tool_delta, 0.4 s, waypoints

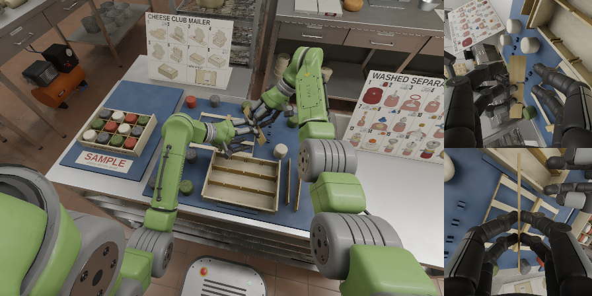R 124 569 491, -47 87 -15, -82 -50 -27, 0, tips 18 -4 146, 18 8 146, -18 7 146, -18 -5 145. L 92 553 413, 82 50 27, -47 87 -15, 42, tips 18 29 147, 18 -29 147, -18 -29 147, -18 29 146. Base. Head 12 56. Camera 707, 0 83 56, 100 0 0

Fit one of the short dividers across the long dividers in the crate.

R501521466t500523485i500467478m500467479r500530480 L500466480500500500501t500499500i500500500m500499501r500500500 B500500500 E501500
